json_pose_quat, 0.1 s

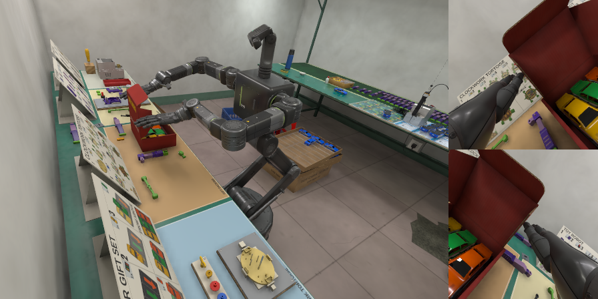R 537 -434 129, 41 10 -91, 89 17 42, 29, tips 55 104 73, 27 143 97, 4 153 102, -17 145 98, -40 122 85. L 542 -102 130, 41 -11 -90, -88 20 -43, 30, tips 56 -104 74, 27 -143 97, 4 -153 102, -18 -145 98, -40 -123 85. Base. Camera 847 877 720, -50 -68 -54, -84 52 12
{"right": {"position": [0.537, -0.434, 0.129], "rotation": [0.130, 0.619, 0.755, 0.174], "gripper": 0.029, "thumb": [0.055, 0.104, 0.073], "index": [0.027, 0.143, 0.097], "middle": [0.004, 0.153, 0.102], "ring": [-0.017, 0.145, 0.098], "little": [-0.040, 0.122, 0.085]}, "left": {"position": [0.542, -0.102, 0.130], "rotation": [0.129, -0.606, 0.765, -0.176], "gripper": 0.030, "thumb": [0.056, -0.104, 0.074], "index": [0.027, -0.143, 0.097], "middle": [0.004, -0.153, 0.102], "ring": [-0.018, -0.145, 0.098], "little": [-0.040, -0.123, 0.085]}, "base": [0.000, 0.000, 0.000]}

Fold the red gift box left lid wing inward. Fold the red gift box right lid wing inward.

{"right": {"position": [0.544, -0.431, 0.128], "rotation": [0.119, 0.572, 0.791, 0.182], "gripper": 0.031, "thumb": [0.063, 0.102, 0.074], "middle": [0.004, 0.154, 0.102], "ring": [-0.018, 0.144, 0.098]}, "left": {"position": [0.549, -0.105, 0.128], "rotation": [0.118, -0.558, 0.801, -0.183], "gripper": 0.032, "thumb": [0.061, -0.101, 0.075], "ring": [-0.018, -0.144, 0.098], "little": [-0.039, -0.123, 0.085]}}
